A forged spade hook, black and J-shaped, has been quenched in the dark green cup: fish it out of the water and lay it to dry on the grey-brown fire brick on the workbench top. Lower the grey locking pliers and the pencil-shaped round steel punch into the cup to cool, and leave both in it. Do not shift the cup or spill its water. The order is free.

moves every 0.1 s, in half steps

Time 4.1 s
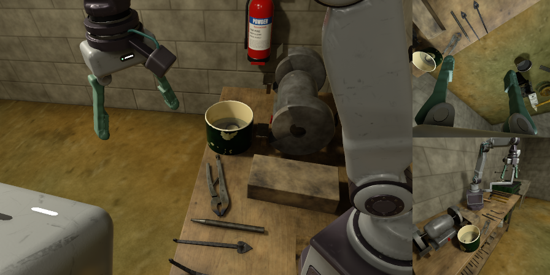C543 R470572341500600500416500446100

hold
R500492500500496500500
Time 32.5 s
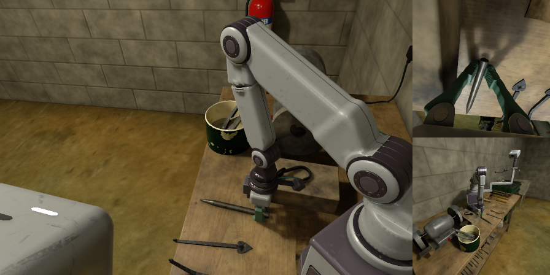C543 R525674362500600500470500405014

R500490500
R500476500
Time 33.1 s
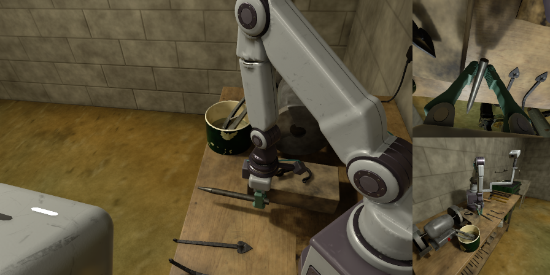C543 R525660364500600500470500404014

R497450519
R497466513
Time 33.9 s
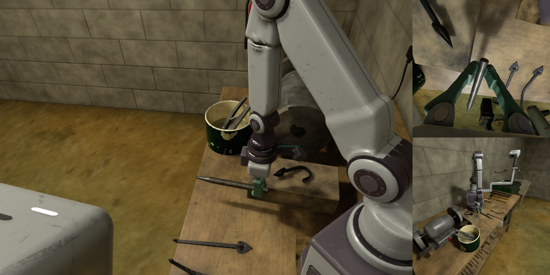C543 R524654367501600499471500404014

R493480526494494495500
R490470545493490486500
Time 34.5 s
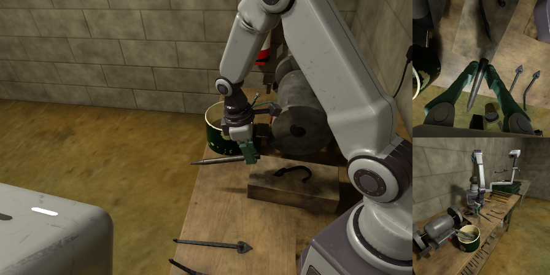C543 R521643383523597494485497401014

R494444580492480469500
R501444581494480468500
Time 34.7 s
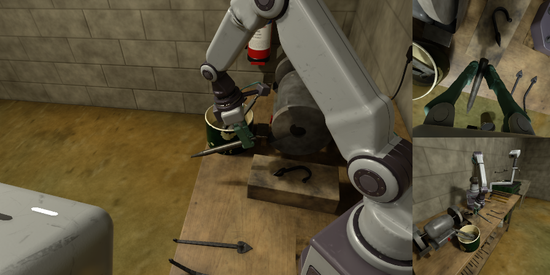C543 R521635394537593493493495400014

R505442582495480469500
R511442582495480469500
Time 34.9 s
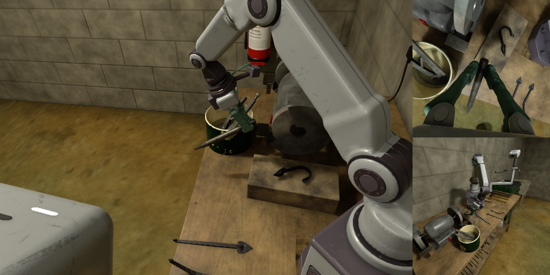C543 R521629403548587494500493400014

R519444581497478468500
R525444581499478467500
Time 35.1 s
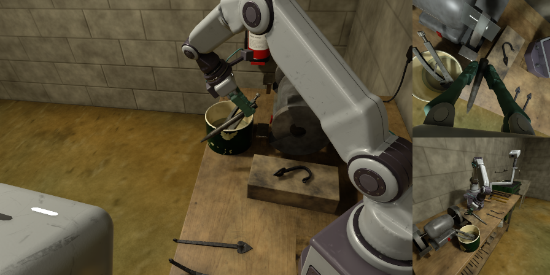C543 R524623412559580497507491401014

R526444582498480469500
R526446576500482470500
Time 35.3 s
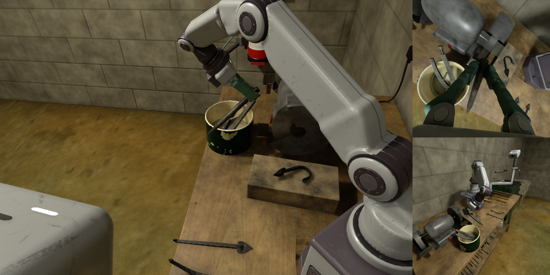C543 R527617421568573501513489401014

R523452568500482473500
R517462553500486479500
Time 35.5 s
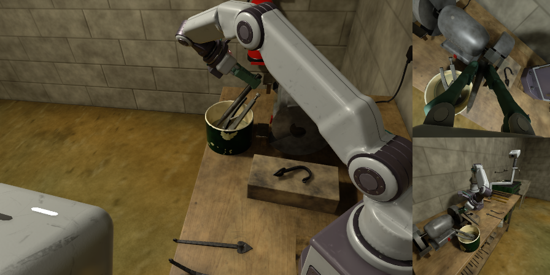C543 R529612427575566505518488402014

R512474535499490486500
R505486518
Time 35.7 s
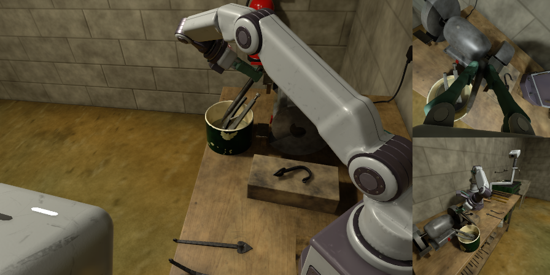C543 R530610430577563507520486403014

hold
hold
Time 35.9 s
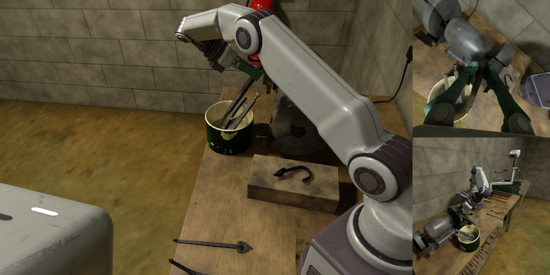C543 R530610431577563508521487403014

R500500500500500500500
R500502500
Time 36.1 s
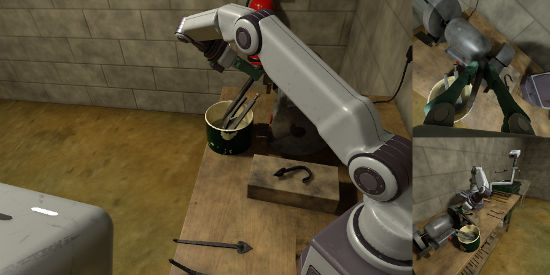C543 R530610431578563508521487403014

R501516501
R501534501
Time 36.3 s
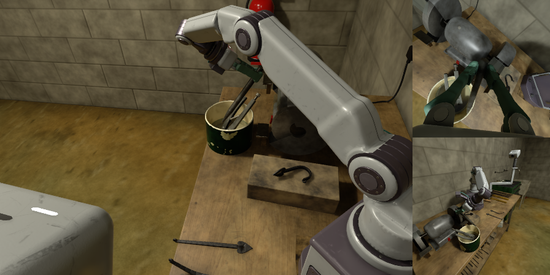C543 R530611431578563508521487403014

R501556501
R501574501
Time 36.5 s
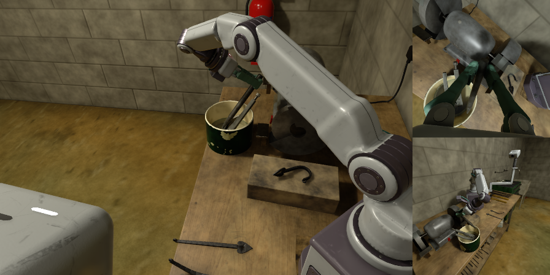C543 R531619431578562508520486403014

R501584501
R500582500
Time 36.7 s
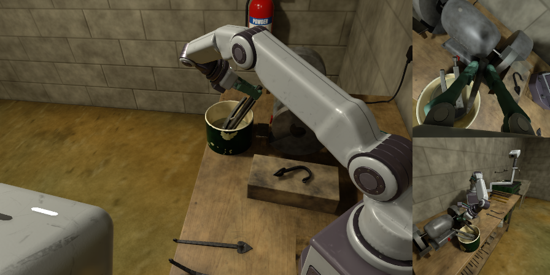C543 R531628431578562508520486403014

R500572500
R500556500
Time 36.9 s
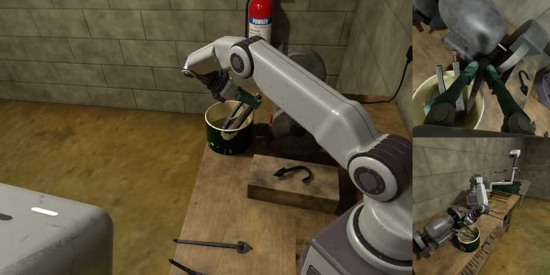C543 R531636431578562508520486403014

R500540500
R497528500
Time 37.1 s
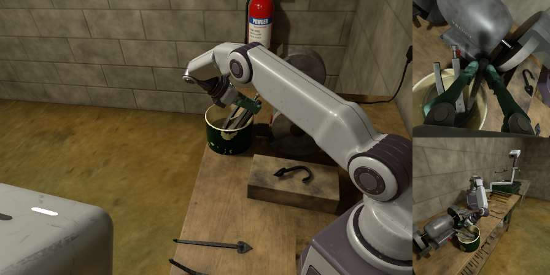C543 R531640431578562508520487403014

R499514499
hold
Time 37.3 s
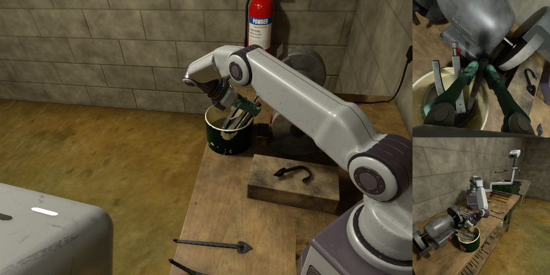C543 R531641431578563508521487403014

hold
R500500500500500500514
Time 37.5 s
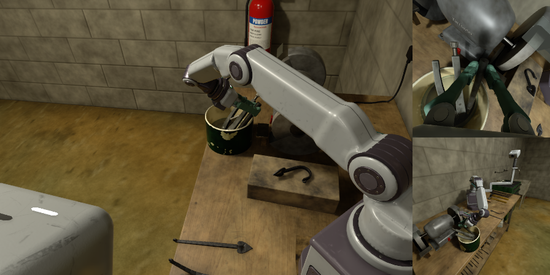C543 R531641431577563508521487403014

hold
hold
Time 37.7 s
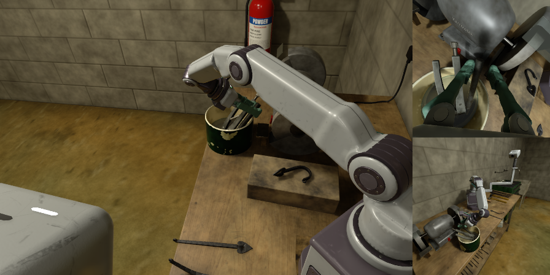C543 R531641431578563508521487403028

hold
R500498500
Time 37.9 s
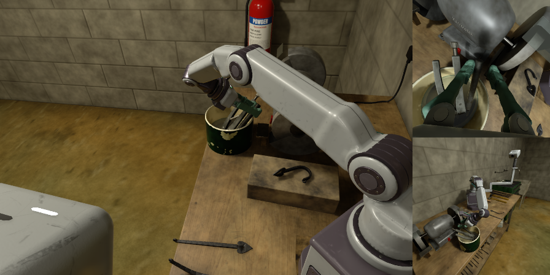C543 R531641431577563508521487403028

R496490499
R490476499500500500504
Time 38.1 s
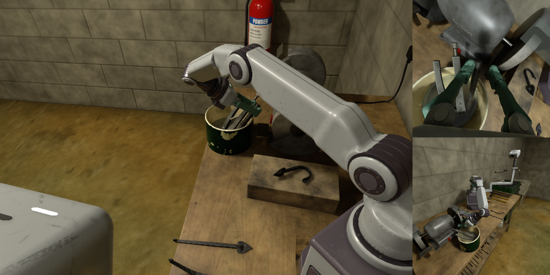C543 R530639431578563508521487403028

R486458495
R487442488500500500522
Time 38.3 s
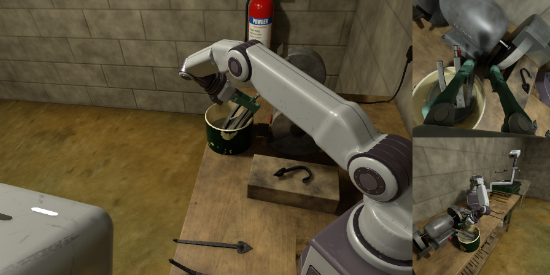C543 R529634430577563508521487403035

R494430476
R504422469500500500522
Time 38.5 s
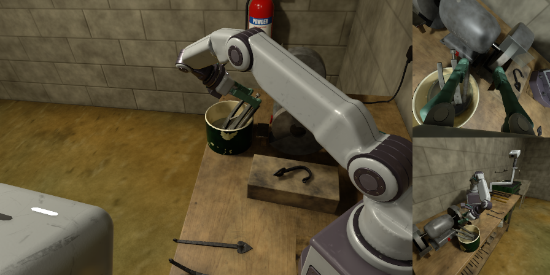C543 R528626427577563508521487403054

R509428468
R510438471499500499509
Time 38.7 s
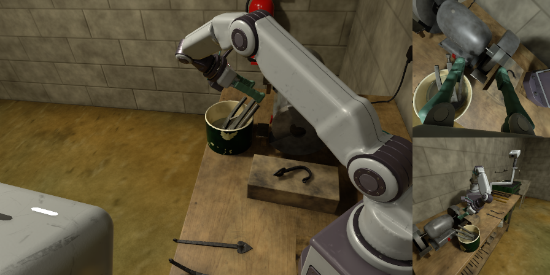C543 R529619424577563508521487403067

R509454478
R506468484
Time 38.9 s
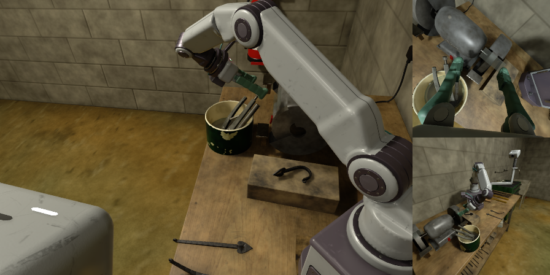C543 R530615422578563508521487403070

R502484491
hold
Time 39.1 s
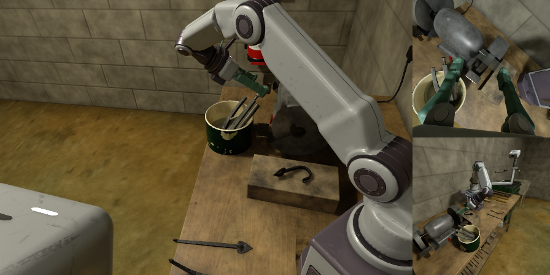C543 R530613421578563508521486403070

hold
hold
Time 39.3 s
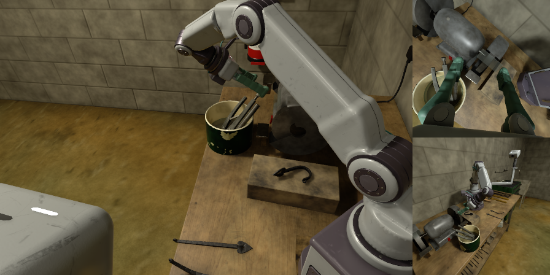C543 R530613421578562508521486403070

hold
hold
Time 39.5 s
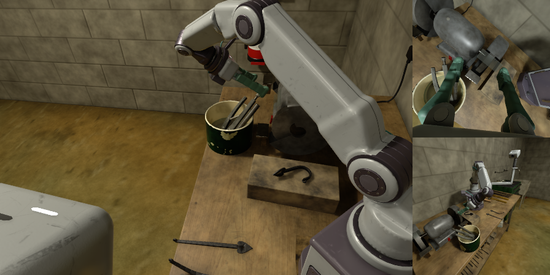C543 R530613421578562508521486403070

hold
hold
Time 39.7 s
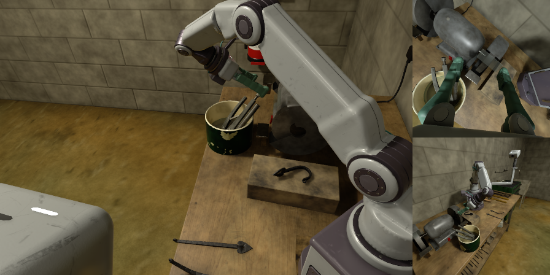C543 R530613421578562508521486403070

hold
hold
